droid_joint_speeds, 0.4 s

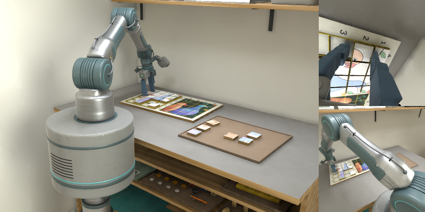R joints -20 59 70 -9 38 120, 741 229 42, 25 -1 -97, 97 -6 25, 56. Torso joints 211. Base. Camera -933 -968 652, 78 53 -33, 56 -83 0

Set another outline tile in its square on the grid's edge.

[0.11, -0.27, 0.35, 0.03, -0.08, -0.12, 0.38, 0.000, 0.000, 0.000, 0.000]
